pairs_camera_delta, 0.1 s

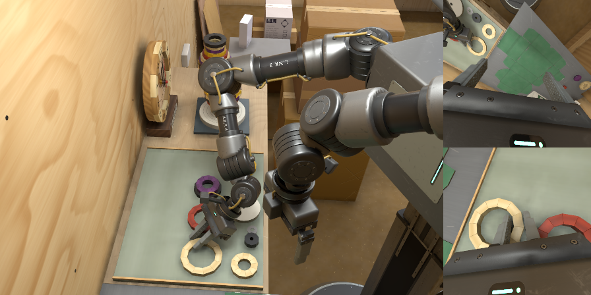R -71 260 1243, -65 69 31, -38 -65 66, 25. L 118 157 831, 0 71 70, 37 65 -66, 110. Base. Camera 1091, 0 -71 -70

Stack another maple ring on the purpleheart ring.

R: position x=+0 y=+0 z=+0 grip=-25 | L: position x=+0 y=+0 z=+0 | base forward=+0 left=+0 turn_left=+0.0
